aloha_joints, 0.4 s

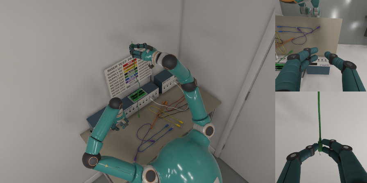R joints 168 39 -48 55 53 -92 -53, 467 -33 1645, 98 17 -8, -17 98 0, 6, tips 0 -14 144, 12 10 145, -12 8 146. L joints 150 76 -75 103 131 -113 -20, 368 189 1222, 5 1 -100, -1 100 1, 16, tips 0 18 146, 12 -16 146, -12 -16 146. Torso joints 412. Base. Camera -308 472 2305, 57 -37 -74, -61 -79 -8
[2.625, 1.323, -1.315, 1.797, 2.281, -1.970, -0.352, 0.13, 0.000, 0.018, 0.146, 0.012, -0.016, 0.146, -0.012, -0.016, 0.146, 2.926, 0.675, -0.834, 0.959, 0.930, -1.601, -0.933, 0.05, 0.000, -0.014, 0.144, 0.012, 0.010, 0.145, -0.012, 0.008, 0.146, 0.412, 0.000, 0.000, 0.000]

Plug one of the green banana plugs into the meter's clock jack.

[2.625, 1.323, -1.315, 1.797, 2.281, -1.970, -0.351, 0.13, 0.000, 0.017, 0.145, 0.012, -0.016, 0.147, -0.012, -0.016, 0.147, 2.925, 0.675, -0.834, 0.959, 0.930, -1.601, -0.933, 0.00, 0.000, 0.009, 0.132, 0.012, -0.009, 0.136, -0.012, -0.014, 0.134, 0.412, 0.000, 0.000, 0.000]
